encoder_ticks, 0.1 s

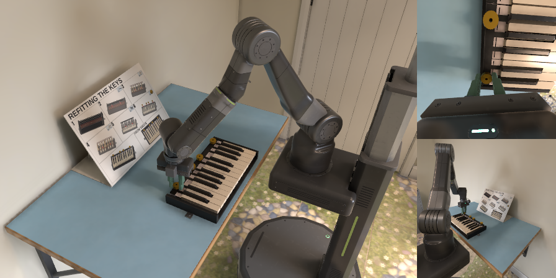R joints -50 46 89 0 45 131, 429 335 59, 0 0 -100, -99 -14 0, 24. Torso joints 456. Base. Camera -75 1109 1004, 35 -70 -63, -89 -45 1
1483,2568,3061,2049,2562,3543,24,456,0,0,2048

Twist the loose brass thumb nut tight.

1482,2569,3061,2049,2562,3879,0,456,0,0,2048
